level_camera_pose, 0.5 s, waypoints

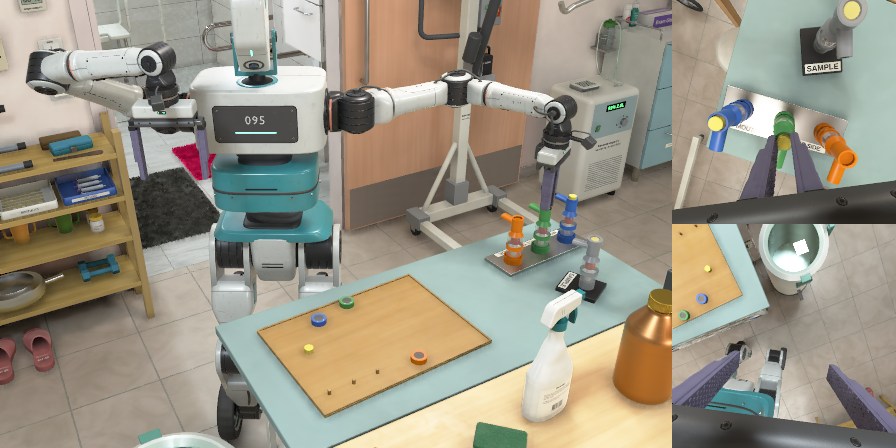R -376 669 1412, 0 100 0, -100 0 4, 128. L 535 873 1614, 0 100 0, -55 0 -83, 20. Base. Camera 1030, -1 50 87, 100 2 0
R406667603500600500400500504128 L634718653500600500445500417020 B500500500

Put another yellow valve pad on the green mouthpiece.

L634718654500600500445500417031
